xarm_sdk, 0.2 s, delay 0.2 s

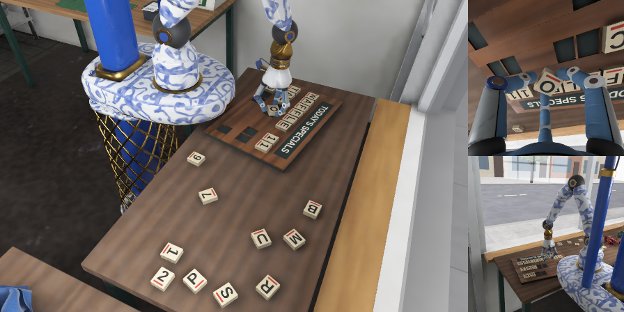R 359 84 74, -3 -11 -99, 85 53 -8, 41, tips 0 -25 145, 27 13 146, -27 13 146. Base. Camera 658 -837 777, -31 65 -69, 90 43 0
arm.set_servo_cartesian([358.8, 84.3, 73.5, -175.4, 4.3, 122.2])
arm.set_gripper_position(243)
arm.move_thumb(0.0, -25.2, 144.5)
arm.move_index(27.3, 12.9, 145.6)
arm.move_middle(-26.6, 12.9, 145.8)
base.move(0.0, 0.0, 0.0)

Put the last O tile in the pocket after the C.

arm.set_servo_cartesian([346.7, 153.5, 67.6, -174.8, 4.9, 162.8])
arm.set_gripper_position(156)
arm.move_thumb(0.0, -25.0, 144.4)
arm.move_index(20.5, 11.8, 143.8)
arm.move_middle(-20.0, 11.5, 144.0)
base.move(-0.1, -0.1, 0.0)
